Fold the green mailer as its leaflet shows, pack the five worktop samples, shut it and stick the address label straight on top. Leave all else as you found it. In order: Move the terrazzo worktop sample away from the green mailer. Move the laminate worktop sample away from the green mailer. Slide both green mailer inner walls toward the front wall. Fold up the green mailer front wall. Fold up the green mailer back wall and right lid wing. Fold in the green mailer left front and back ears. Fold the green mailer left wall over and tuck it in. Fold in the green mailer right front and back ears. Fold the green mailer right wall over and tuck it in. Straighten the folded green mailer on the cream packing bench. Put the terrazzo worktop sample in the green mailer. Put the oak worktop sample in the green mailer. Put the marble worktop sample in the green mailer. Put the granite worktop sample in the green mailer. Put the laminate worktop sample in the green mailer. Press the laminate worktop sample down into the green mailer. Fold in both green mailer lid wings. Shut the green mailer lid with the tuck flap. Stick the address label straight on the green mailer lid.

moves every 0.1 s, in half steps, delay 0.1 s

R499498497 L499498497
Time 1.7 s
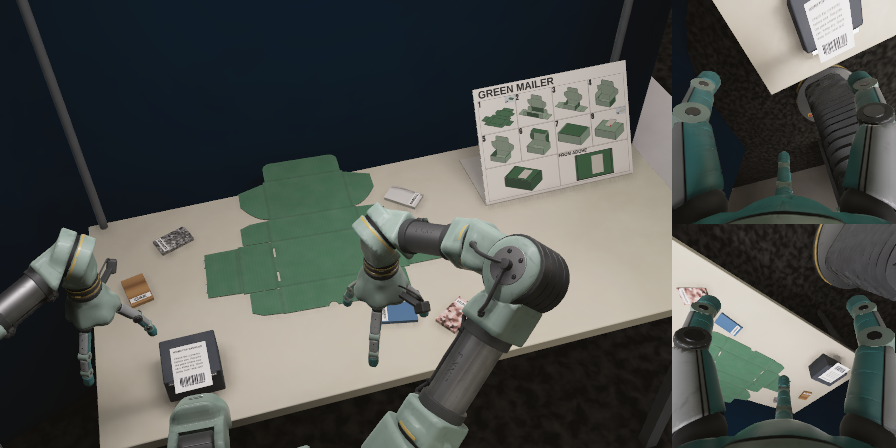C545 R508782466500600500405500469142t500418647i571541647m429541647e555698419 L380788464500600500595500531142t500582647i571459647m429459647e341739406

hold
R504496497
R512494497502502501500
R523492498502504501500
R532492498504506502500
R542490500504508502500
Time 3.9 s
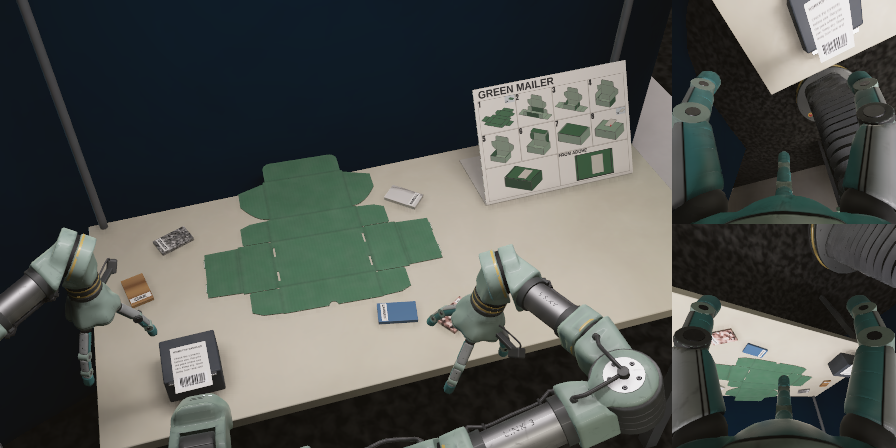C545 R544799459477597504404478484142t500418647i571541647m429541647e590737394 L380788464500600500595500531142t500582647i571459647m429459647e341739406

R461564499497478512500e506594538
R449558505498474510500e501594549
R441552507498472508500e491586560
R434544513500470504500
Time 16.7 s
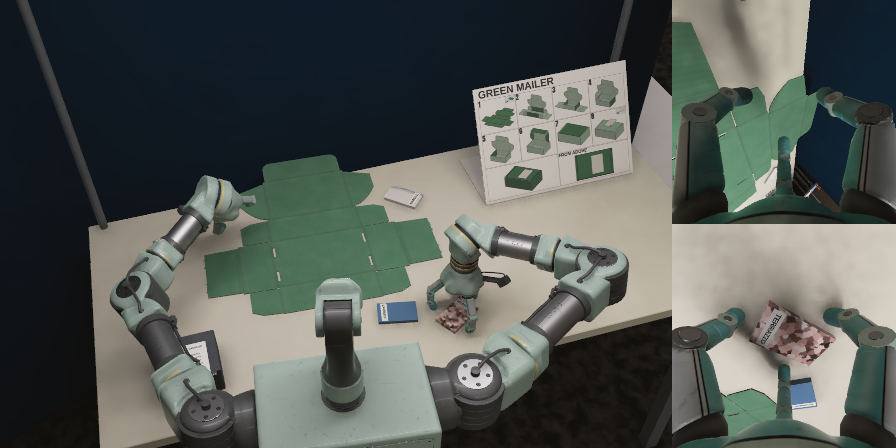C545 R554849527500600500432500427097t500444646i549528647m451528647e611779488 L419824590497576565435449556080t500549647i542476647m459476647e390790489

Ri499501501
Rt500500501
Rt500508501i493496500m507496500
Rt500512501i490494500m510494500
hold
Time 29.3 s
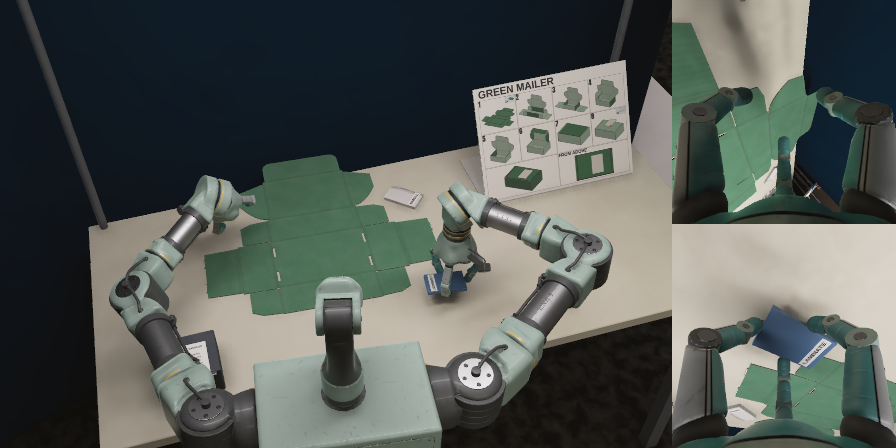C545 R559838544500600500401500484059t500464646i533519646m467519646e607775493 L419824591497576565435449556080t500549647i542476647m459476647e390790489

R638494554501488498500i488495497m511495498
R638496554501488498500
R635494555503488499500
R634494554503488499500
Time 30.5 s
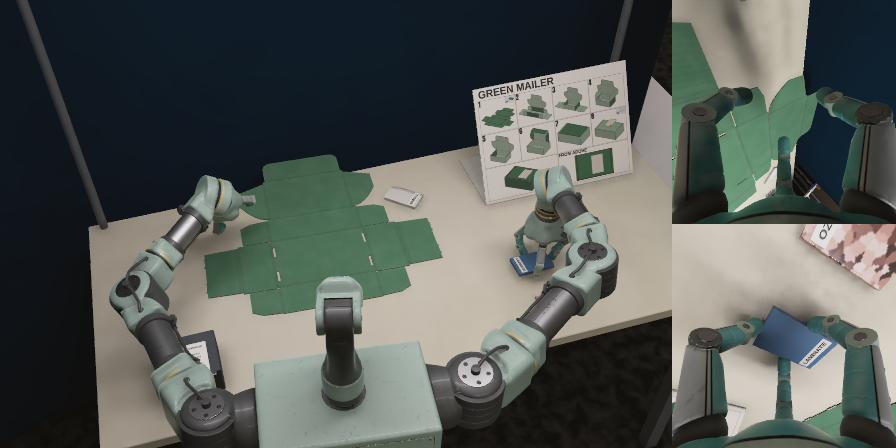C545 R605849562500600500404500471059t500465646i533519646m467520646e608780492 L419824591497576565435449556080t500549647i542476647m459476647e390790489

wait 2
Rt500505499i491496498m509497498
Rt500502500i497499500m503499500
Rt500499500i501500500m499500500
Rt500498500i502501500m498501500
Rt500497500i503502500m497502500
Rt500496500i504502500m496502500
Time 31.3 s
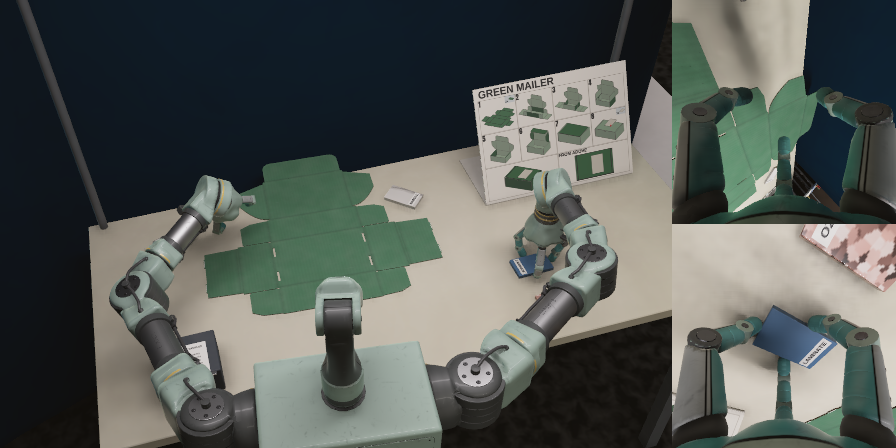C545 R605849562500600500404500471063t500462646i535520646m465520646e608780492 L419824591497576565435449556080t500549647i542476647m459476647e390790489

Rt500488500i511507500m489507500
Ri512508500m488507500
Ri512508500m488507500
Ri508505500m492505500
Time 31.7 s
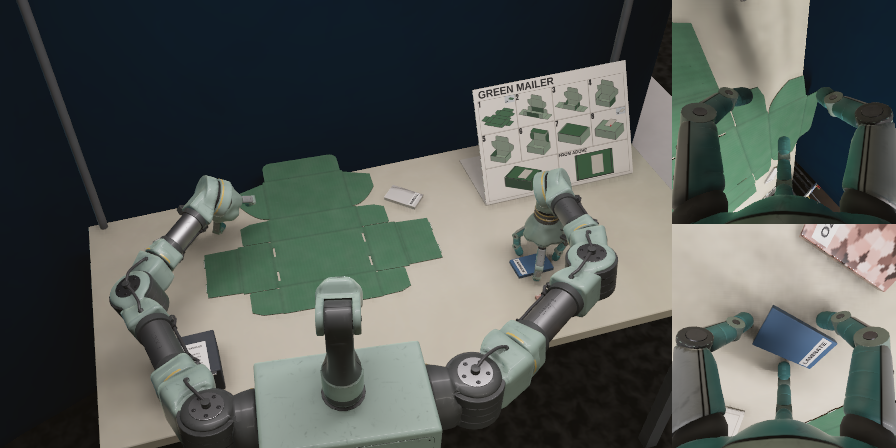C545 R605849562500600500404500471087t500451646i545526646m454527646e608780492 L419824591497576565435449556080t500549647i542476647m459476647e390790489

R499496497t500498500i505503500
R499494497t500499500m498501500
R499488497
R499466497i496497500m504498500
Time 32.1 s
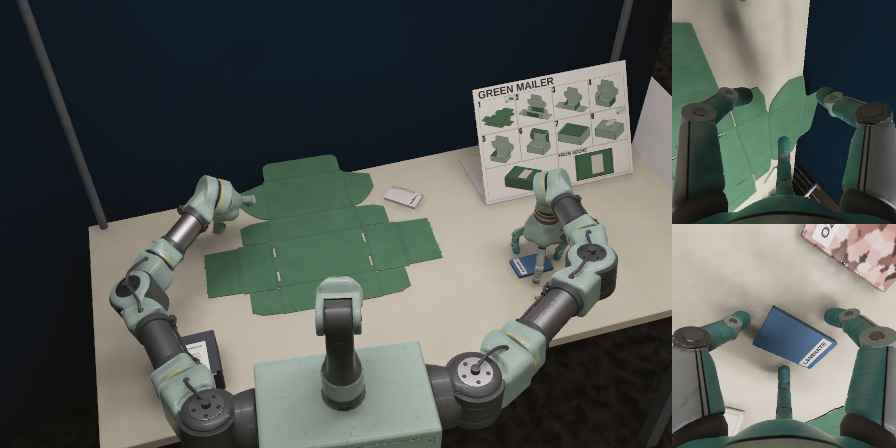C545 R605849562500600500404500471094t500450646i550529646m450529646e608780492 L419824591497576565435449556080t500549647i542476647m459476647e390790489

R494440499502498501500i494496500m506497500
R470418512508490502500m506497500
R439412526517480506500e491460509
R403430545528470507500
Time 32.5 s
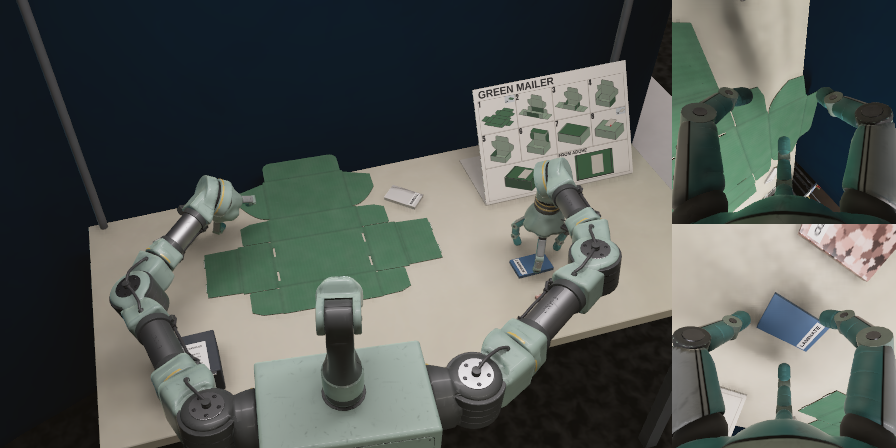C545 R601838565499600504406500466086t500450646i545526646m456526646e608775491 L419824591497576565435449556080t500549647i542476647m459476647e390790489

R380454558536462508500m501499500
R367474565541458506500
R361478569544458505500
R361478569546458502500
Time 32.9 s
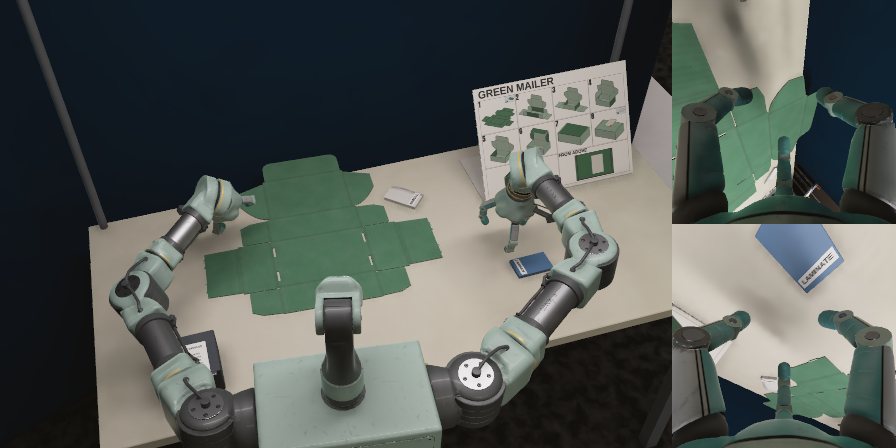C545 R579832576492596525416507446085t500450646i544525646m456525646e606774494 L419824591497576565435449556080t500549647i542476647m459476647e390789489

R359478568547458500500
R359480568547458498500
R359480568548460496500
R361480569550462493500
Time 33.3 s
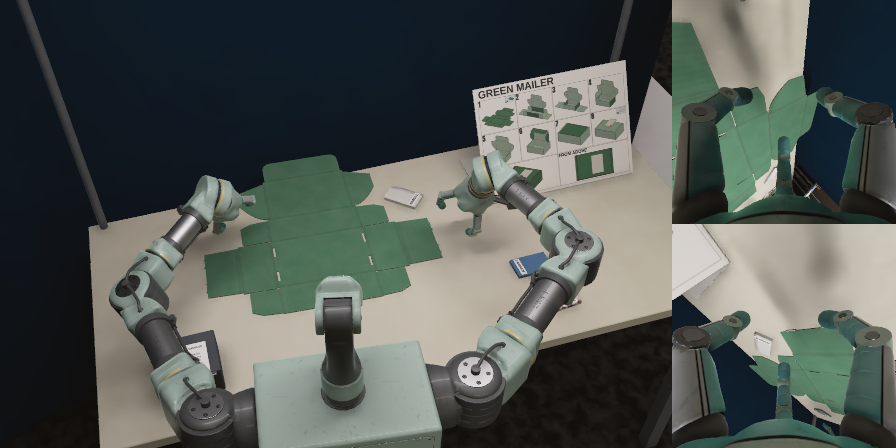C545 R555829590484587547432525431085t500450646i544525646m456525646e599778499 L419824591497576565435449556080t500549647i542476647m459476647e390789489

R361480569551464491500
R364482568550466488500
R370482564548470487500e423526541
R390484554543476489500e427522538
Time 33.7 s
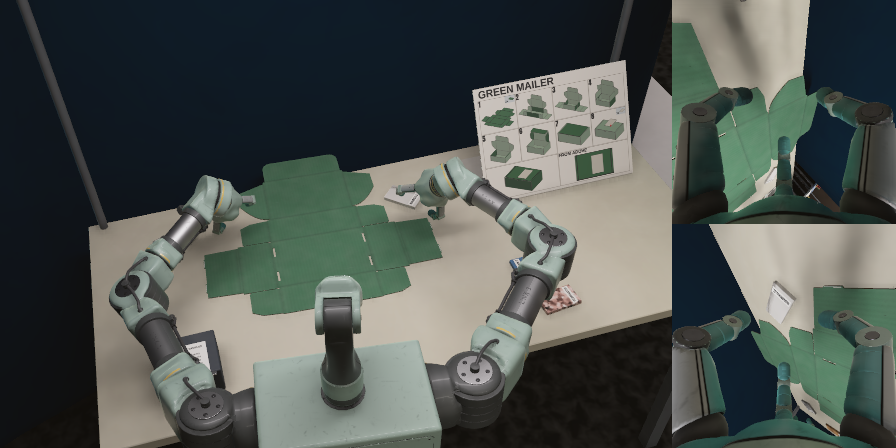C545 R532825603477571566449549429085t500450646i544525646m456525646e588782506 L418824591497576565435449556080t500549647i542476647m459476647e390789489

R414488541534482489500
R449490524521488492500
hold
R496496500504498500500
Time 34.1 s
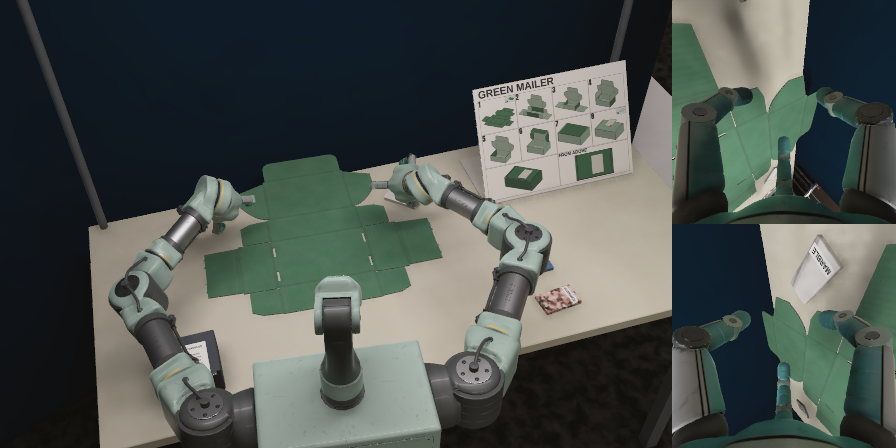C545 R521824609474562574458562434085t500450646i544525646m456525646e580784510 L418824591497576565435449556080t500549647i542476647m459476647e390789489

hold
hold
hold
R498522504493500497500t500502500i497498500m503498500 L497522501
R497548512486500496500t500507500i491495500m509495500 L496548503
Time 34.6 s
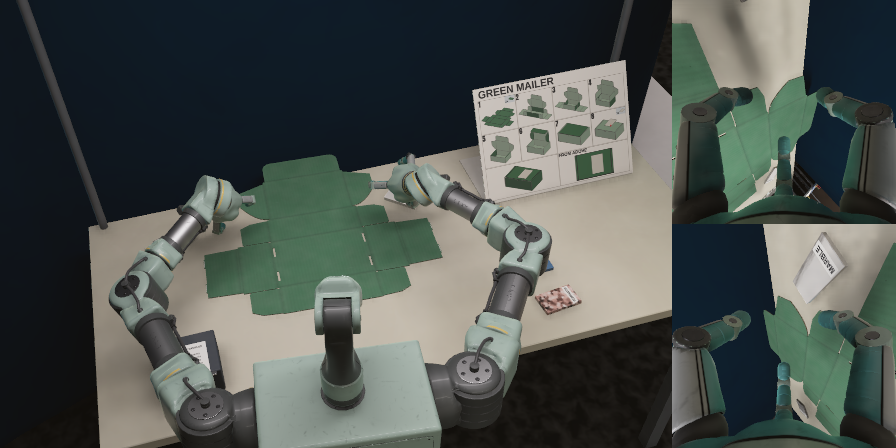C545 R520824609474561574458562434085t500450646i544525646m456525646e580784510 L418824591497576565435449556080t500549647i542476647m459476647e390790489

R494572517481500493500t500503500i496498500m503498500 L495574506e514538502
R496578518481500493500t500499500i500500501m499500500 L493582506e514536502
R497568512486500493500t500497500m496502500 L494570504
R498552504 L497554496
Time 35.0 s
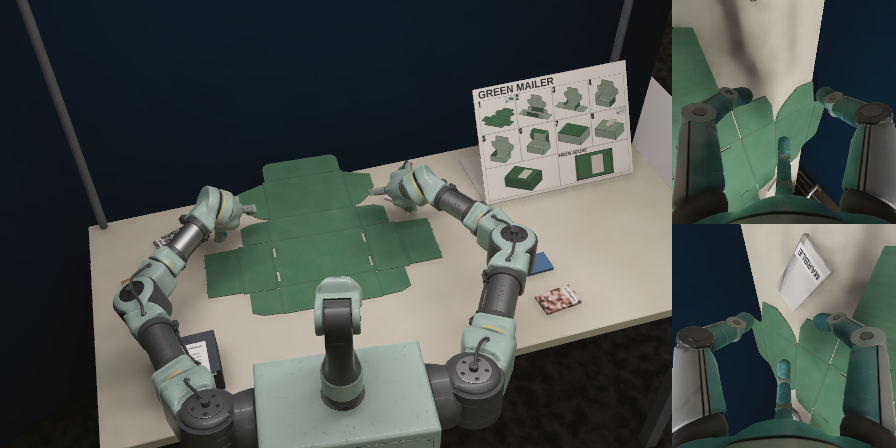C545 R520836612476570567460556427077t500453646i540523647m460523646e571788513 L417837592497576565435449556080t500549647i542476647m459476647e391796488

R502532487 L502530486
R505516476 L505516476
R504504478 L504504478
hold
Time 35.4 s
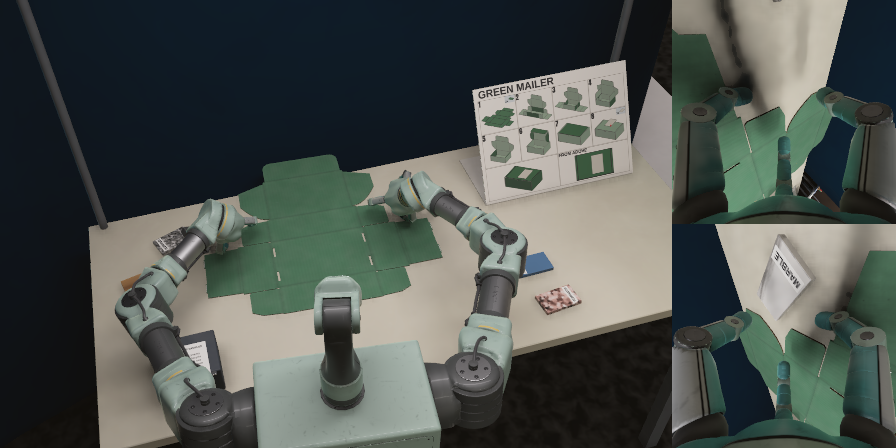C545 R520842610477572566461555426080t500452646i541523647m458524646e572790512 L418843590497576565435448556080t500549647i541476647m459476647e390798487

R499500493i501501499
Ri502502499 Li501499500
Li501498500
Ri503503500 Li502498500
Ri503504500 B498497502
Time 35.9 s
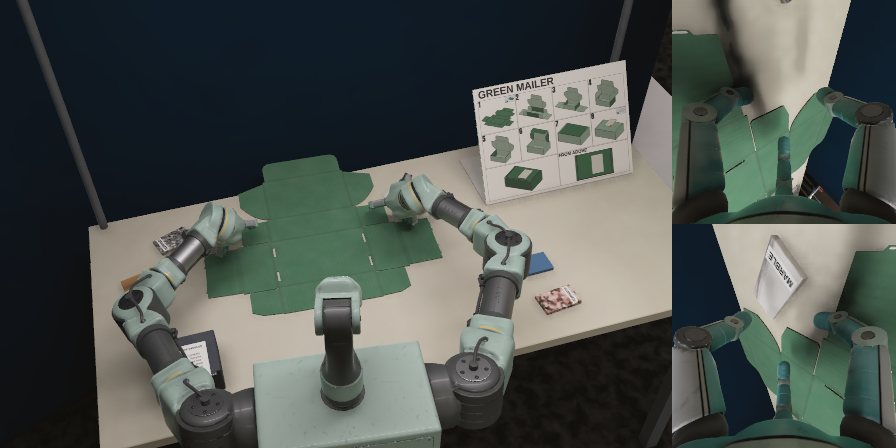C545 R520842610477572566461555426079t500451646i540522646m458524646e573790512 L418843589497576565435449556079t500549647i541477647m459476647e390799486

Li502497500 B493489508
R503498495499500502500 Li503497500 B487477517
Ri503505501 Li505495500 B480466526
Ri503505501 B475456532
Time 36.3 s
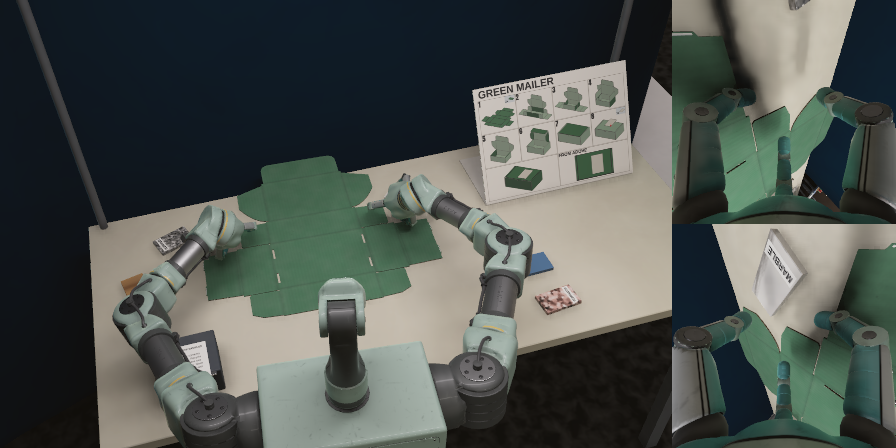C545 R519842608475572565464555425080t500451646i541523646m458524646e578790512 L418843584495576565433449554078t500549647i539479646m459476647e395798478

Ri503505501 Li506494501 B471450537
B470446539
B470447539
Ri504504500 Li504496500 B472450537
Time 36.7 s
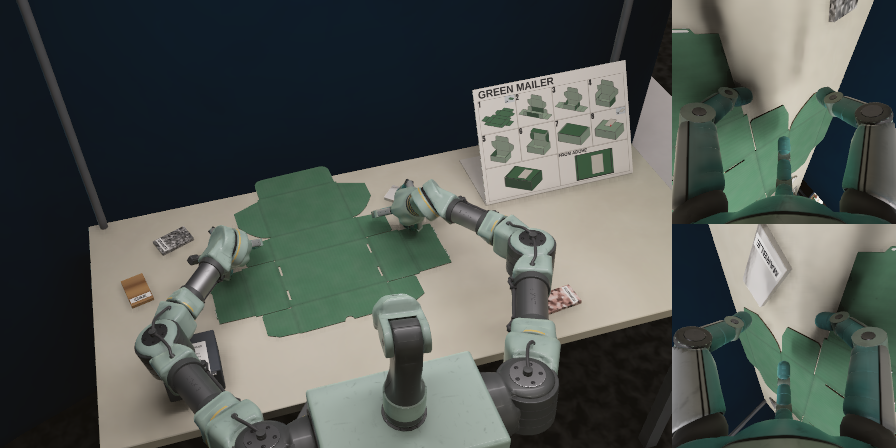C545 R522842600468572562472555421080t500451646i541525647m458524646e589790512 L423842566487576564428448547081t500549647i542476647m459476647e412799458

B475457532
B480466525
Ri505504500 Li503496500 B487477517
B493489509
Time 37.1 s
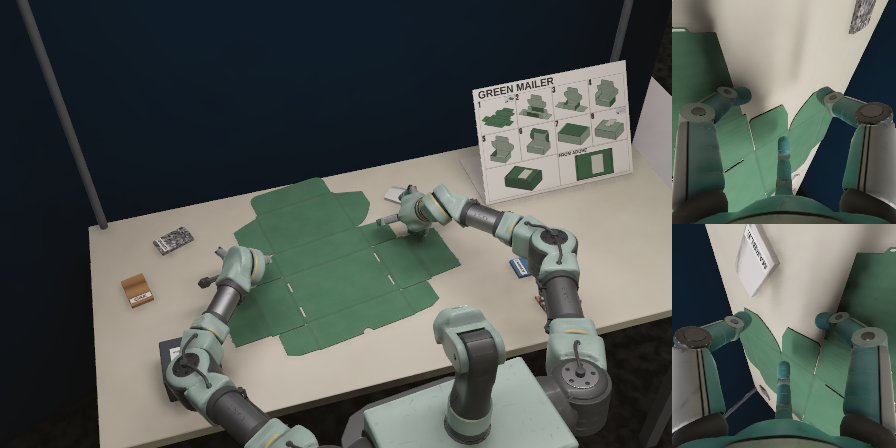C545 R524842595462572558479555419080t500451646i541524647m458524646e596790513 L429842552481576563424448540081t500549647i543475647m459476647e425799445

B492496502
R495500497 Li502497500 B480496498
Li504496500 B465492496
Ri507508501 L510494487502498501500 B454489496
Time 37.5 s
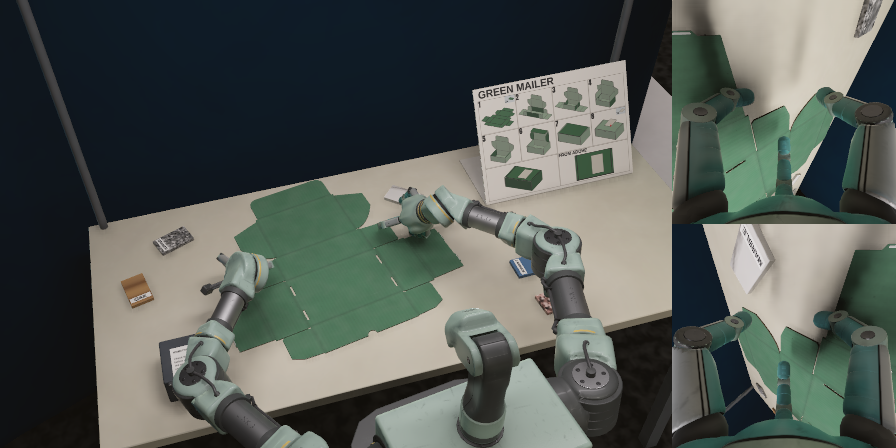C545 R525843592462572558480555419078t500451646i539520646m458524646e602790506 L430844548482576562424449540076t500549647i538481646m459476647e430798438

Ri508509501 Li508490501 B450487496
Ri507507500 Li507492501 B454488496
Li505494500 B465491497
Ri504504500 B481496498
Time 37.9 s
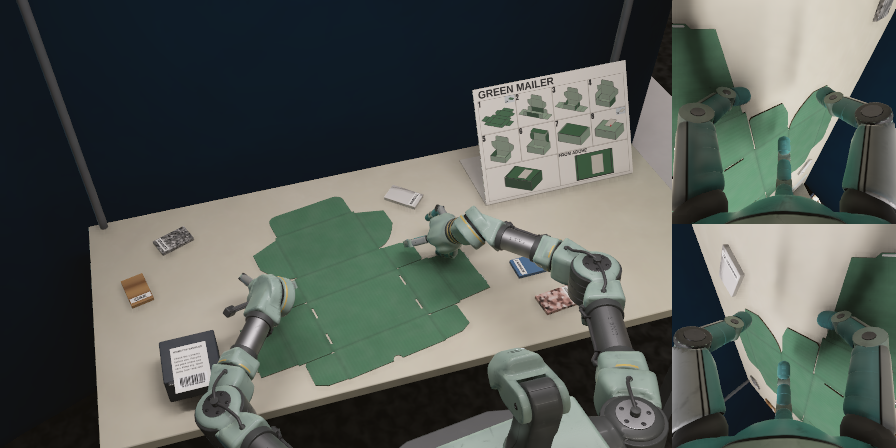C545 R542841573462571559478555419082t500451646i544526647m458524646e615790490 L447842531481575563424448540083t500549647i545473647m459476647e443799424

Ri503503500 Li501498500
Ri503503500
Li502499500
Ri503504500
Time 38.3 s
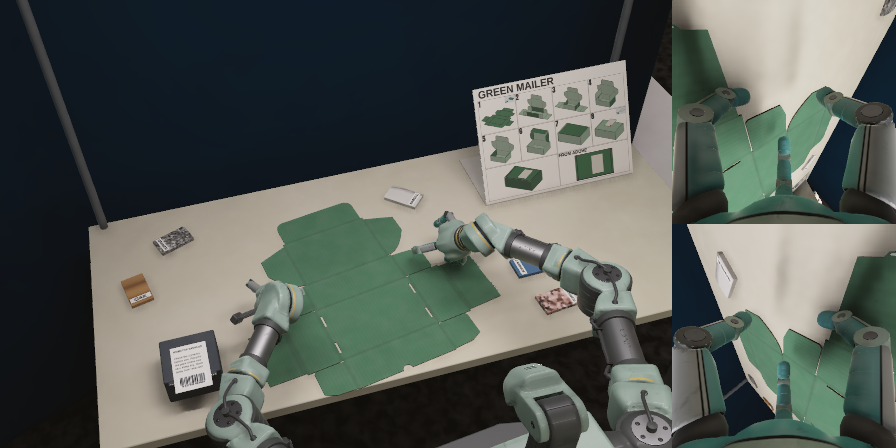C545 R543842572463572559478555419081t500451646i542524646m458524646e615790489 L447843530482576562424449540080t500549647i541475646m459476647e443798424

Ri504505501
hold
L502498496
hold
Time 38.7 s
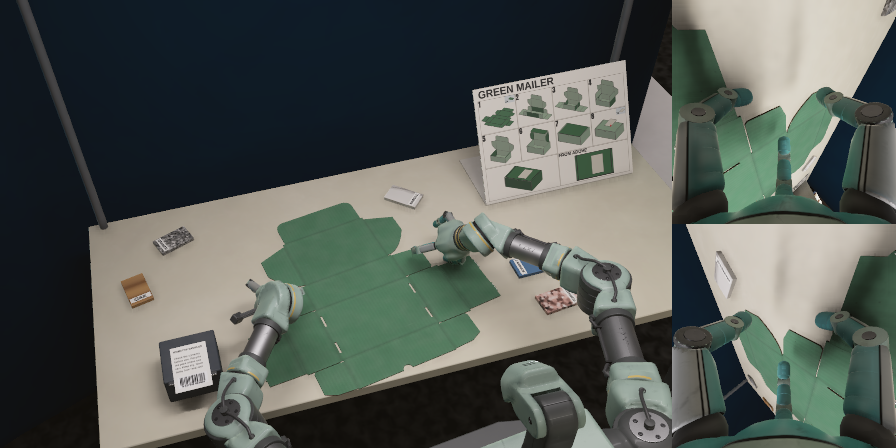C545 R543842572463572559478555419080t500451646i541524647m458524646e616790488 L448843530482576563424448540080t500549647i541476646m459476647e443799423

Li505497501
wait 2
Ri505506500 Li505496501
R503498493498500499500 L503498495498500499500
R518500475493502497500 L514500484494502499500
R535500455486506493500 L528502473487506498500
R551504435480508491500 L542502462481508498500
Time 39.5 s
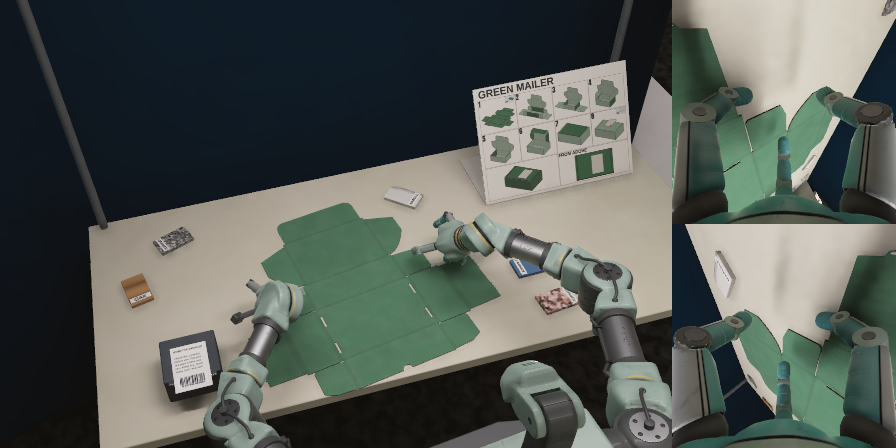C545 R544842570464573557479553418080t500451646i541524647m458524646e618789488 L449843529482577562424449541080t500549647i542477647m459476647e443798423

R561504423477508489500 L553504454476508495500
R567508415473510487500i506505500 L557504450474510494500i505494500
R571508410472510484500i506505501 L560506449472510493500
R571510412470512484500 L558506448472512493500i504493500
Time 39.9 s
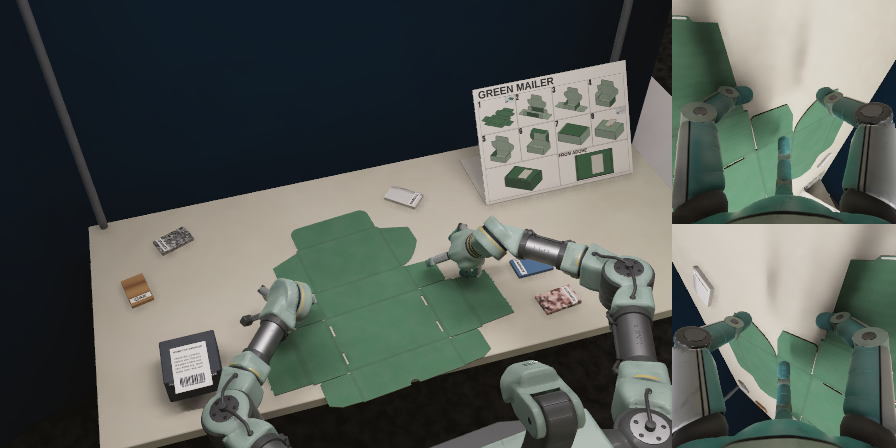C545 R554843557472583549477543413080t500451646i541525646m458524646e629784487 L457844521487585552426457552080t500549647i543477647m459476647e443794424

R567510415472512484500i507505501 L556508451475510492500
R560508424476510486500 L550506455477510493500
R551508434479508488500 L543506461480508495500
R539506450485506490500 L534504470485508495500
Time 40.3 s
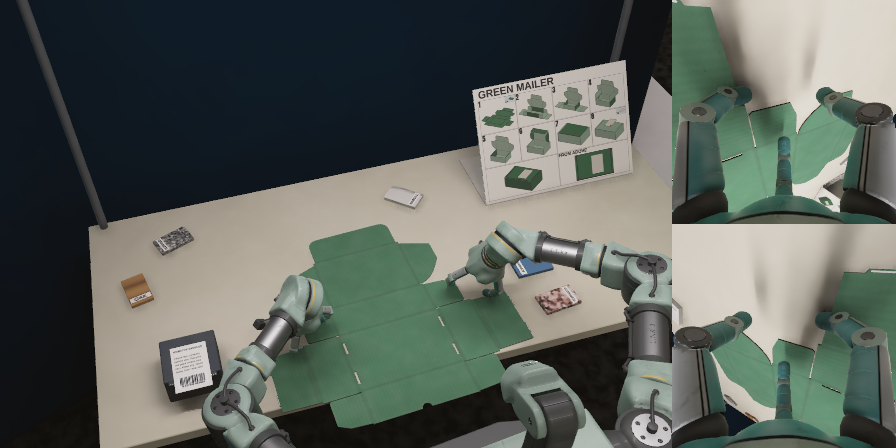C545 R565845544482591537475532409080t500451646i541524647m458524646e636781485 L466845513493592539428468561081t500549647i543476647m459476647e443792425

R528504465489504495500 L524504478
Ri508505500 L513502486495502497500
R507502490496502498500 L506502492i503495500
R503502495 Li502495500
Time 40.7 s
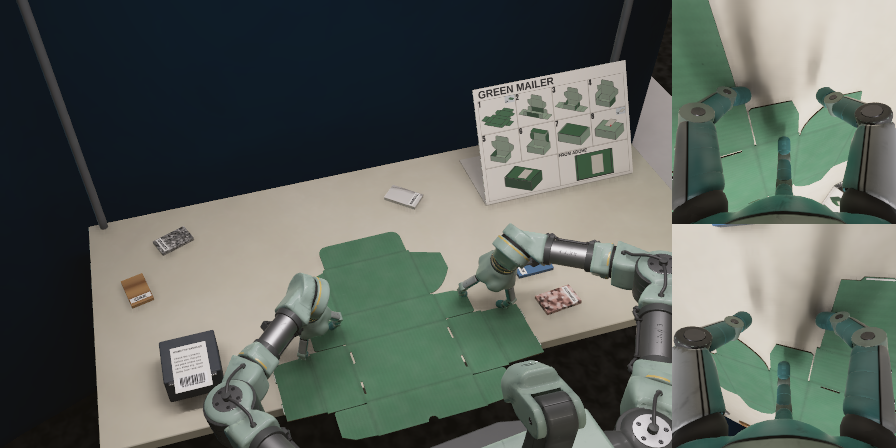C545 R570845538486594532474527407081t500451646i542525647m458524646e639780484 L470846510495594534429473565081t500549647i543475647m459476647e444791426

Ri507505500
hold
hold
R495488496500502500500i506505500 L504484495
R486466493497504501500 L507458494501500498500
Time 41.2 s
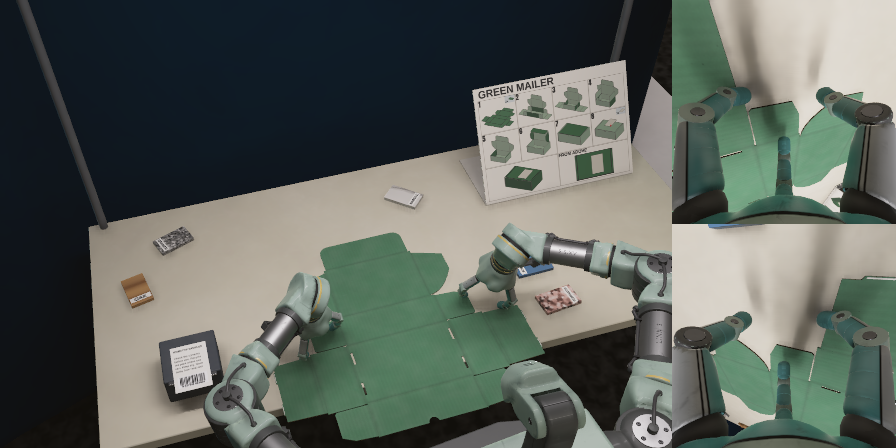C545 R570845538486594531473527407082t500451646i543525647m458524646e638779484 L470846510495594533429473565081t500549647i543475646m459476647e444791426

R457460479491512500500i504504500 L527446475506504492500
R422470459484522501500i497498500e423480523 L556454442510508483500i499503500
R393492441477532498500i495496500e392490526 L582476411511512477500i498504500
R379504429475536497500i495496500e375498525 L596486395513514473500i497504500
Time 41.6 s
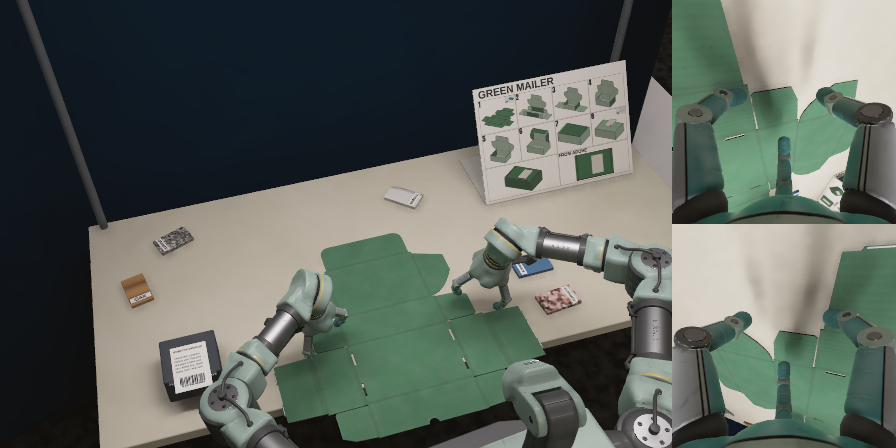C545 R561841534488596526466521408085t500451646i546528647m458524646e628776487 L477839505502593537429475566083t500549647i544472647m459476647e439790421

R377512428473538496500e367502519 L602494391514514471500
R377510428473538496500 L606494389515514469500
R380510430474536494500i499499500 L608494389515514469500
R383510429477536493500 L608494389516516470500i500501500
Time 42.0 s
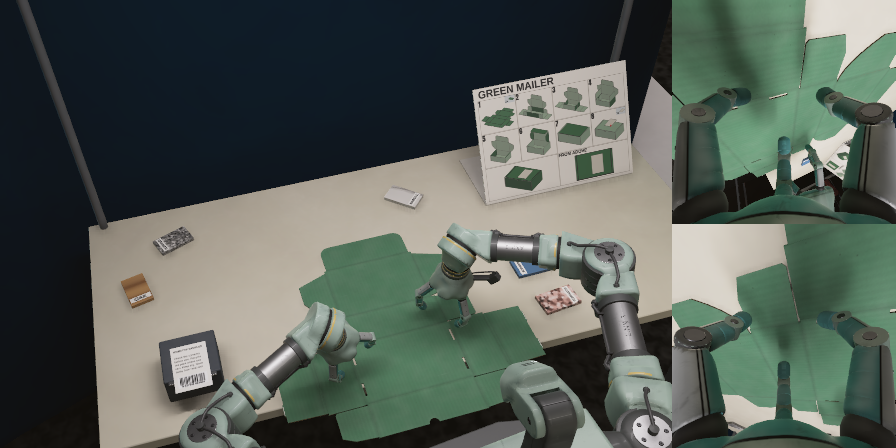C545 R540843522495599512446507416082t500451646i543525647m458524646e606776490 L494838487520588543431481570081t500549647i542475647m459476647e433799411

R400518439481530493500 L608494389516516470500
R427526454485524495500 L608494389516514470500
R457532473 L606500393516514472500
R482534487 L607508400516512475500
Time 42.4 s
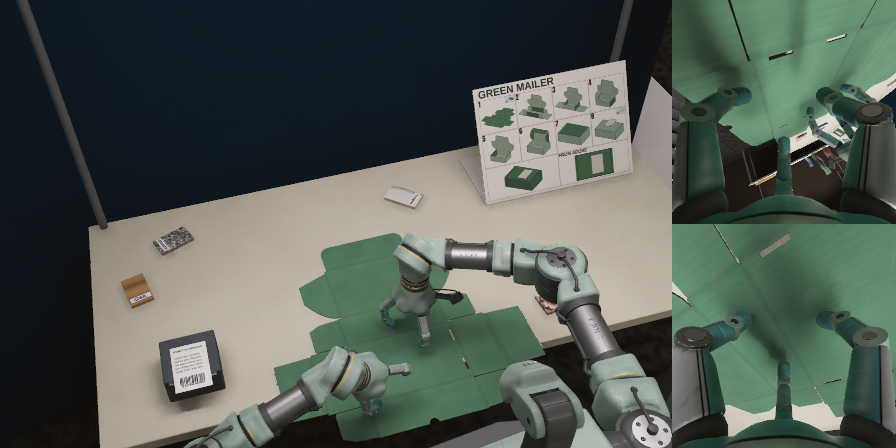C545 R524847512500600501432501426081t500451646i542524647m458524646e590779488 L513837468538578549434485574081t500549647i542476647m459476647e432810404

R497526496499502502500 L593532425512510479500
R503520499 L572562461509506486500e533580478
L543574503e527564484
Ri498501501 L520564532
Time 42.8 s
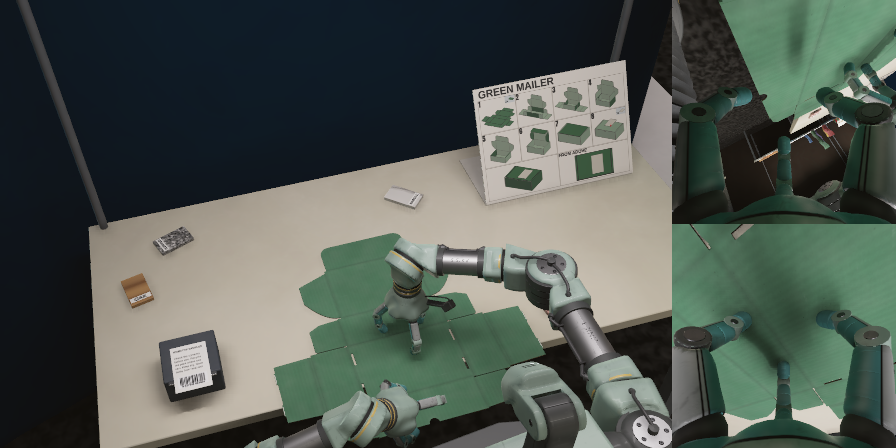C545 R522849511499600500431499428081t500451646i543523646m459523646e588781488 L528843457549570552437487576081t500549647i542476647m459476647e437823401

Ri498502501m499502501 L506522543
L500476538497498501500
Ri497502501 L500438533496494503500
Ri497502502 L498422532496492505500
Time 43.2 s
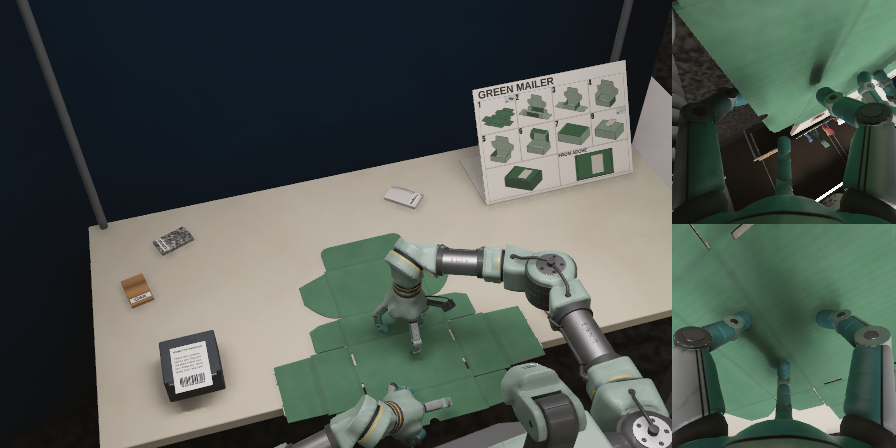C545 R522849511499600500431499428081t500451646i543523646m459523646e588781488 L529846463549570552436488576081t500549647i542476647m459476647e439822405

Rt500500501 L498422541496492505500
Ri496503502m498502502 L494426555496490505500i496503500
L492436569496490505500i493505500
Rm498503501 L487450578495490506500i491506500
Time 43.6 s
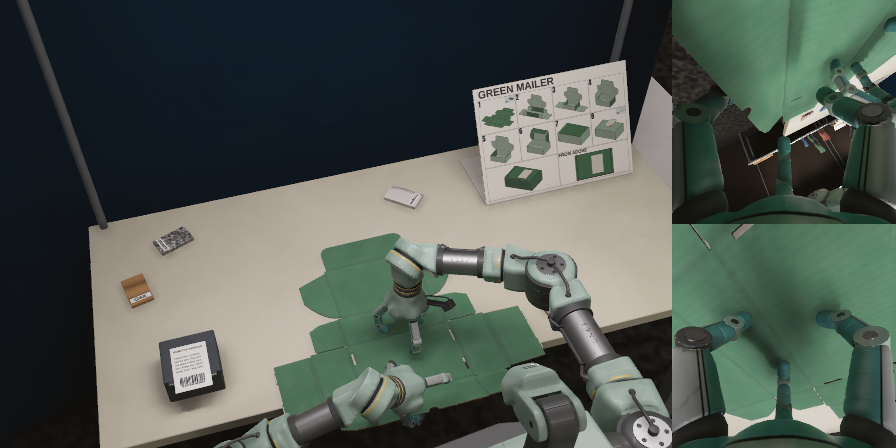C545 R522849511499600499431499428080t500452647i543523646m459523647e588781488 L528833471544573552432489573086t500549647i548471646m459476647e442813415

L487468584495490506500i490508500e519458544
Ri496503501 L484484585496490505500i489509500e520468536
L485500579496492503500i488510500
Ri495504501 L485510568499494502500i489510500
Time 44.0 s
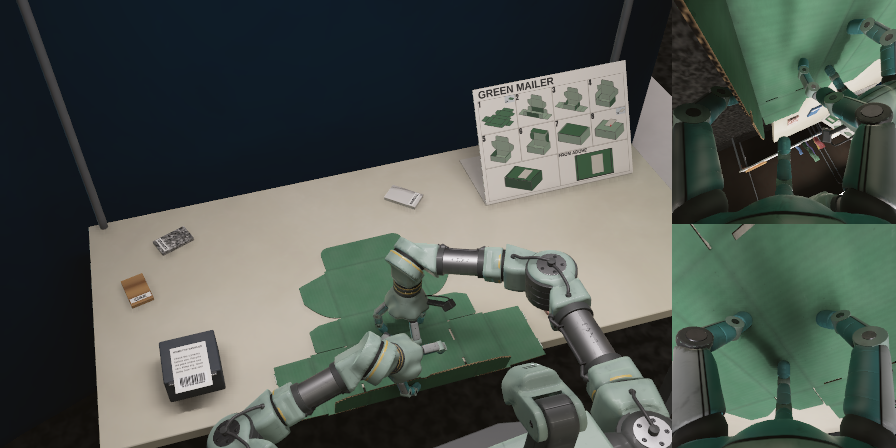C545 R522849511499600500431499428080t500452647i543523647m459524647e588781488 L526829483539576552429489570084t500549647i546473646m459476647e445806422

Rm497503501 L489512550i489509499
L493510530i490509499
hold
Rt500499500 L499502506
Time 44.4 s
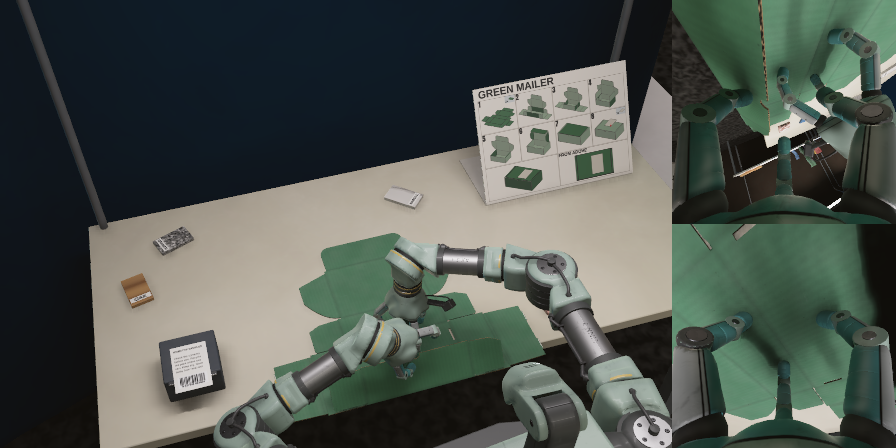C545 R523849511499600500431499427080t500452647i543524647m459524647e588781488 L524831490538577552428490568078t500549647i538477646m459476647e447807423

Ri495504501 Li497506500
Rt500499499m497503500 Li499505500
L498500504i500504500
Ri494504500 Li501504500
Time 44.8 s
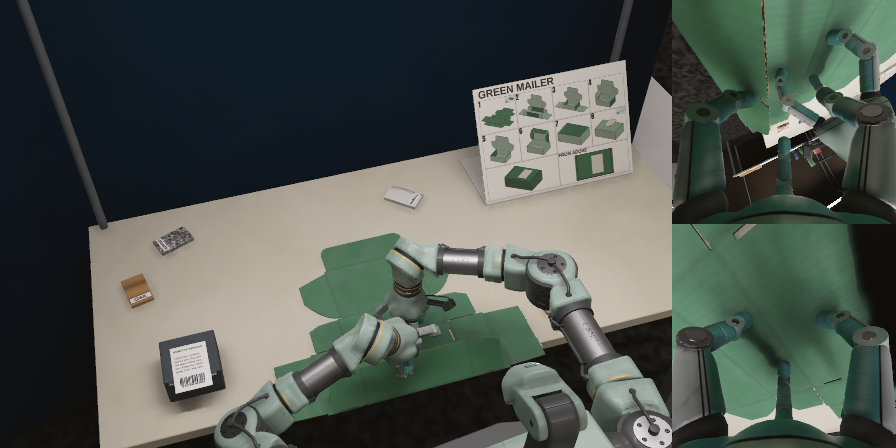C545 R523849511499600499431499427081t500452646i543524647m458524647e589781488 L525831491538577552428490568077t500549647i537478646m459476647e447807423

Ri494504501 Li502503500
Rm497503501 Li503503500
Rt500500501 Li504502500
L496502503i504502500
Li505502501
L496504505i506501501
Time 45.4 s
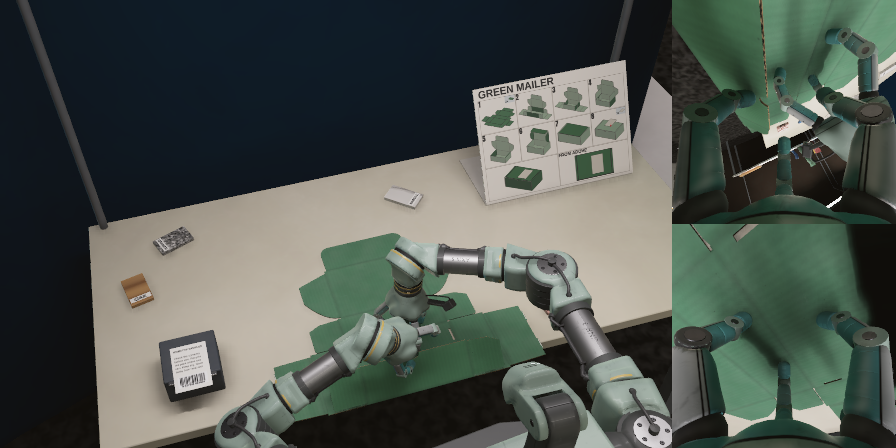C545 R523849511499600499431499427081t500452647i542525647m458524646e588781488 L525831491538576552428489568078t500549647i538478646m459476647e447807423

hold
Ri494503501 L498504504i506501500
L498504504i507501500
Rt500499500
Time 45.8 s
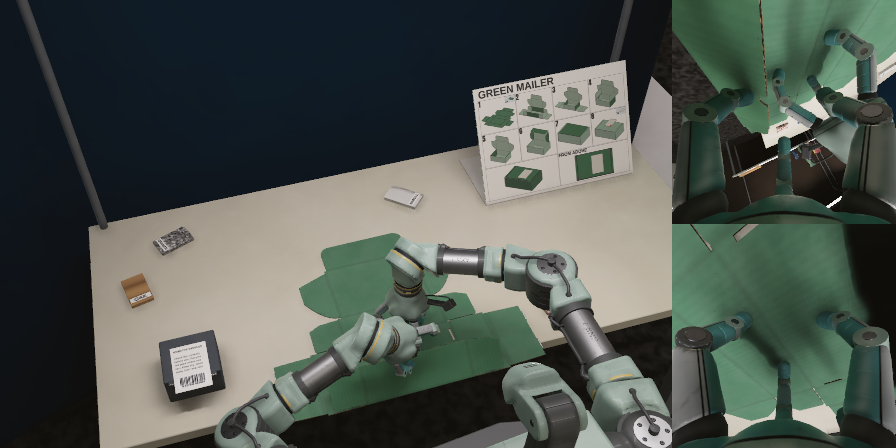C545 R523849511499600499431499427081t500452647i542524647m458524646e588781488 L524831492538576552428489568079t500549647i540477646m459476647e447807423

L496504503
L496504503i506501500
L496506503
Rm498503501
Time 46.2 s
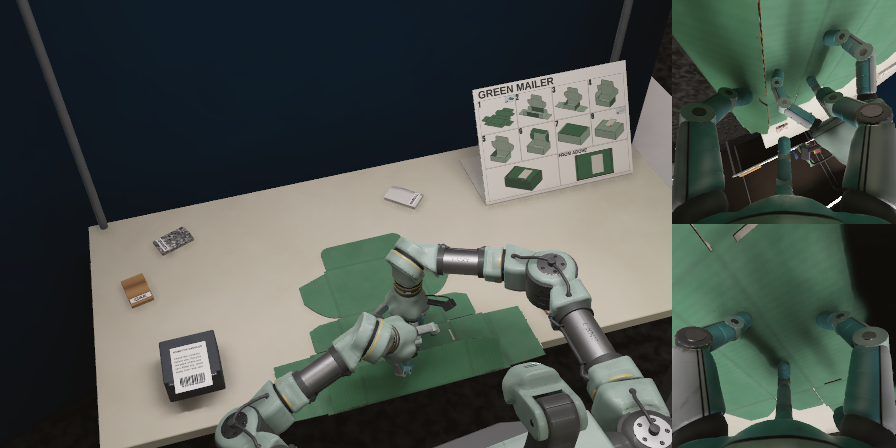C545 R523849511499600499431499427081t500452647i542524647m458524646e588781488 L524832492538576552428489568080t500549647i541476646m459476647e447807423

L496506503
Li506501501
L498506504
L498506504
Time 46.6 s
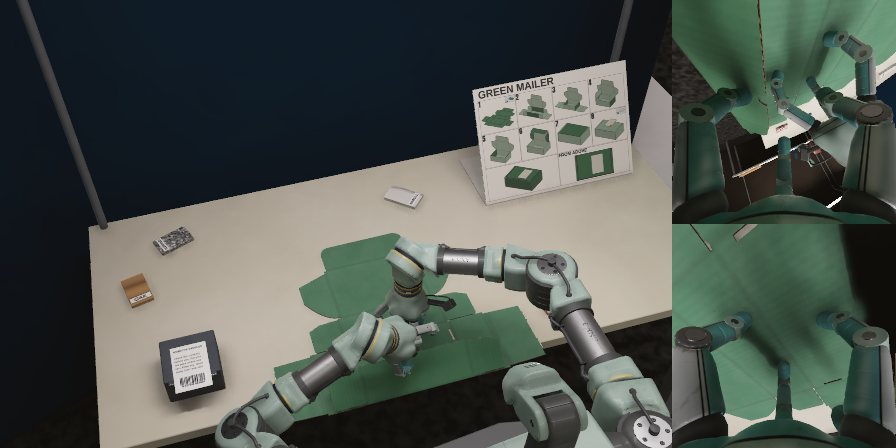C545 R523849511499600499431499427081t500452647i542524647m458524647e588781488 L524832492538576552428489568080t500549647i541475646m459476647e447807423

L498502499i507502501
L495488482
Ri493503501 L489468462
L473442445502502501500
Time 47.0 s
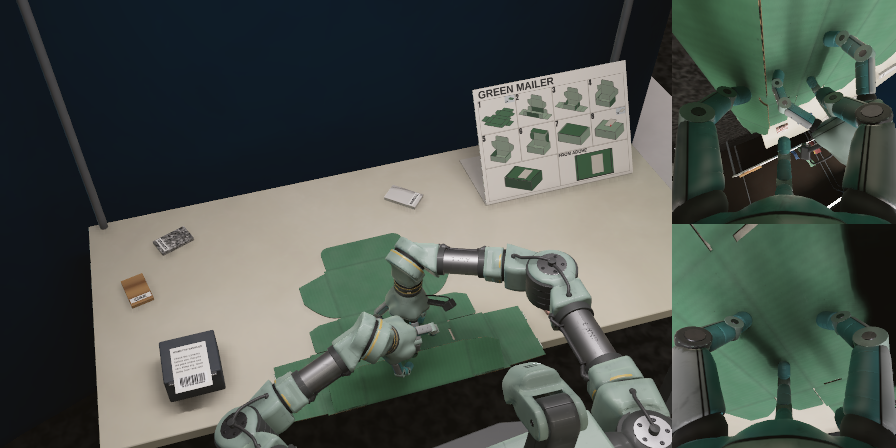C545 R523849511499600499431499427081t500452647i542524647m458524647e588781488 L523830490538577552428489568083t500549647i546476647m459476647e446806422

L452426437i502502500
L425426443497502505500i499502500
R503516499 L404438450493500514500i497502500
R510498507 L387464464485496526500i496501500
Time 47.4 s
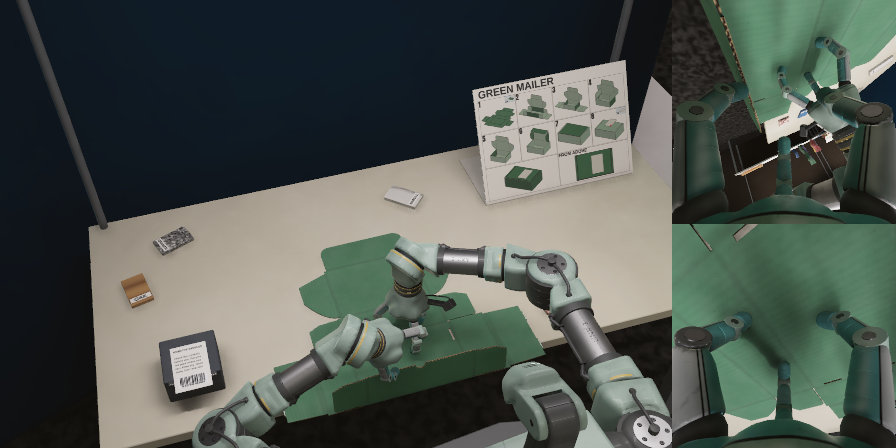C545 R523849511499600499431499427081t500452647i542524647m458524647e589781488 L512818480536578551428487569083t500549647i547477647m459476647e436797416

R521476517502500501500 L376490477479490534500i496499500
R539456530502500510500i494502500 L371506483476488542500i496499500
R555440537500500522500i501498500m500499500 L373514484475486543500
R574444544497498539500i505497499m501498499 L381524481478486543500
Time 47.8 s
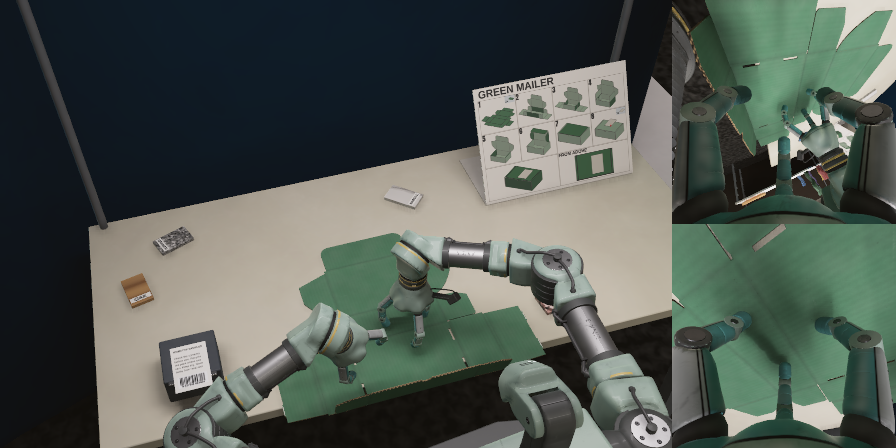C545 R529842517492600499432494427081t500451647i537526647m456527647e596778489 L487819477511591541428479566081t500549647i542476647m459476647e429785409

R583456548494498550500m502497499 L396538482480488537500
R590466554492496558500i504499499 L430566484486492524500
R590470554492498563500 L462586486
R590472554492498563500t500501500 L486590487497498505500
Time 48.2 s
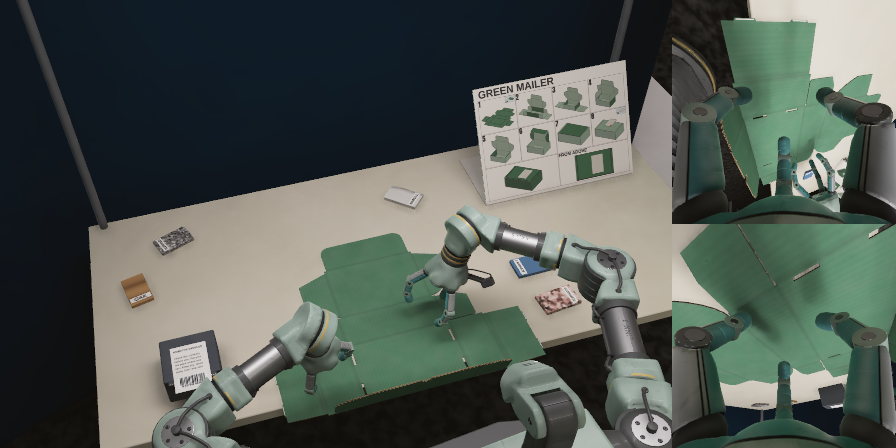C545 R541837524464593495438472427081t500451647i541525646m458524646e621783488 L475829474497594534428474565081t500549647i542476647m459476647e427783406

R590470554492498563500 L495576487
R590470554495498562500 L500546491
R586472552495498562500
R576476545495500553500 L501504498
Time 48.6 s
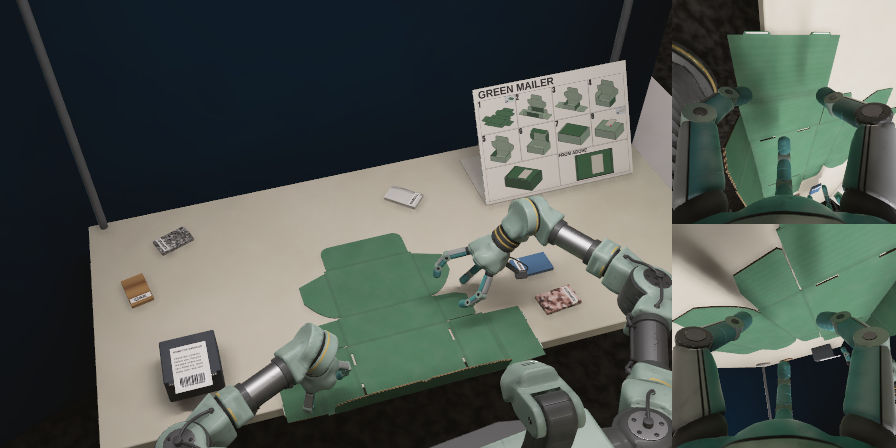C545 R555832534433573491454449428081t500452647i542525646m458524646e638792483 L474839473496594534428474564080t500549647i542476647m459476647e427789404

R562480536496500545500
R538486522498500528500
hold
hold
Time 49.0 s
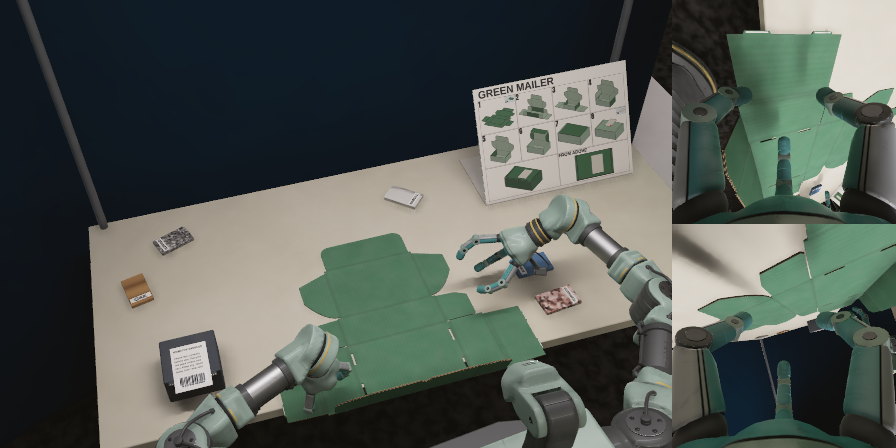C545 R563829539419558490465439429081t500452647i542525646m458524646e641796481 L475839473496594534428474564080t500549647i542476647m459476647e427790404

hold
hold
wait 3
R498496495
hold
